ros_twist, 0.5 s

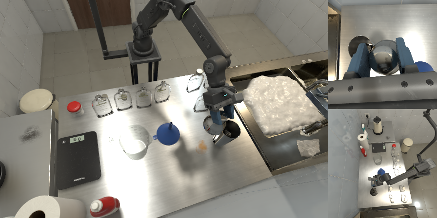R 635 143 265, 69 13 -71, 18 -98 0, 44. Camera 829 -180 770, -47 22 -86, 29 95 9

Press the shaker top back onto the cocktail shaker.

twist: {linear: {x: -0.022, y: 0.103, z: -0.012}, angular: {x: 0.00, y: -0.01, z: 0.17}}
gripper: {position: 0.035}
